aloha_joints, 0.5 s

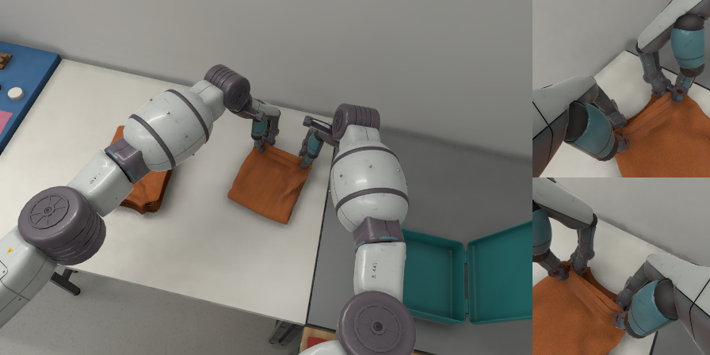R joints -45 129 74 62 109 -67 12, 892 -449 48, -36 24 -90, 93 3 -37, 0, tips 22 51 152, 30 71 155, 6 66 154. L joints 125 -23 -79 13 89 -68 8, 921 -328 49, -34 -10 -94, -83 50 25, 0, tips 22 -50 153, 30 -69 155, 6 -69 154. Torso joints 273. Base. Camera 311 -360 986, 48 1 -88, 15 -99 7
[2.185, -0.395, -1.372, 0.221, 1.562, -1.179, 0.144, 0.00, 0.022, -0.050, 0.153, 0.030, -0.069, 0.155, 0.006, -0.069, 0.154, -0.779, 2.244, 1.295, 1.083, 1.910, -1.176, 0.213, 0.00, 0.022, 0.051, 0.152, 0.030, 0.071, 0.155, 0.006, 0.066, 0.154, 0.273, 0.000, 0.000, 0.000]

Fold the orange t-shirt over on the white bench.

[2.161, -0.412, -1.171, 0.202, 1.351, -1.199, 0.132, 0.01, 0.022, -0.060, 0.150, 0.029, -0.060, 0.152, 0.006, -0.066, 0.153, -0.789, 2.244, 1.304, 1.080, 1.905, -1.177, 0.211, 0.00, 0.023, 0.061, 0.149, 0.029, 0.062, 0.152, 0.007, 0.064, 0.153, 0.274, 0.000, 0.000, 0.000]
